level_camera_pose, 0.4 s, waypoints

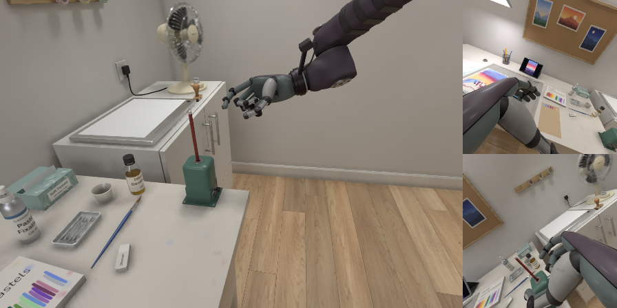R -4 223 590, -74 39 -55, -60 -1 80, 42, tips 15 2 135, 15 82 136, 7 35 80, -9 32 70, -22 32 62. L 3 135 5, -20 60 77, 96 -4 28, 114, tips 15 24 137, 21 -109 141, 4 -109 141, -13 -110 136, -28 -111 118. Camera 1194, -3 50 87, 100 6 0
R499556398426539445440499580042t500500500i500500500m500500500r500500500l500500500 L501534251480560577596496528114t500500500i500500500m500500500r500500500l500500500

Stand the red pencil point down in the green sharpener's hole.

done
